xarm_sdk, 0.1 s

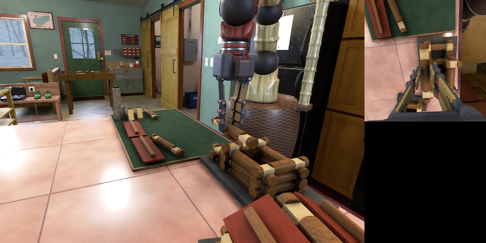R 612 214 156, -1 -1 -100, -92 40 0, 24. Camera 1075 524 331, -66 -69 -30, -73 68 1
arm.set_servo_cartesian([611.7, 213.6, 155.6, 179.9, -0.5, -113.7])
arm.set_gripper_position(154)

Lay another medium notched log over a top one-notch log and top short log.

arm.set_servo_cartesian([617.6, 256.7, 149.6, 180.0, 0.2, -113.0])
arm.set_gripper_position(2)
